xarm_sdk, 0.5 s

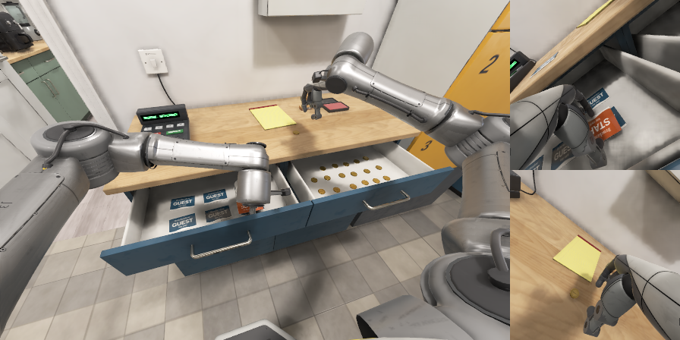R 680 -382 244, 0 0 -100, 100 1 0, 25, tips 15 22 122, 17 79 123, 7 47 81, -11 43 72. L 508 -112 32, 0 1 -100, -100 -1 0, 29, tips 14 -19 123, 17 -80 124, 7 -48 68, -11 -47 60. Camera 136 -25 549, 70 -20 -68, -27 -96 0
right.set_servo_cartesian([680.3, -381.6, 243.8, 179.7, 0.2, 90.4])
right.set_gripper_position(201)
right.move_thumb(15.0, 22.3, 122.3)
right.move_index(16.8, 79.0, 123.4)
right.move_middle(6.5, 47.0, 80.5)
right.move_ring(-10.9, 43.5, 71.6)
left.set_servo_cartesian([507.5, -111.6, 31.7, -179.9, 0.3, -89.7])
left.set_gripper_position(236)
left.move_thumb(14.4, -19.3, 123.4)
left.move_index(17.0, -80.2, 123.7)
left.move_middle(6.6, -48.3, 68.1)
left.move_ring(-11.2, -46.7, 60.0)

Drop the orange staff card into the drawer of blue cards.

right.set_servo_cartesian([680.4, -381.9, 244.6, 179.7, 0.2, 90.4])
right.set_gripper_position(203)
right.move_thumb(14.8, 22.6, 122.2)
right.move_index(16.8, 79.0, 123.0)
right.move_middle(6.5, 47.4, 80.6)
right.move_ring(-10.3, 43.2, 71.4)
left.set_servo_cartesian([507.8, -112.2, 25.8, -179.8, 0.2, -89.6])
left.set_gripper_position(110)
left.move_thumb(14.7, -25.6, 121.9)
left.move_index(17.7, -72.8, 121.5)
left.move_middle(6.6, -47.9, 68.8)
left.move_ring(-11.2, -46.0, 60.5)
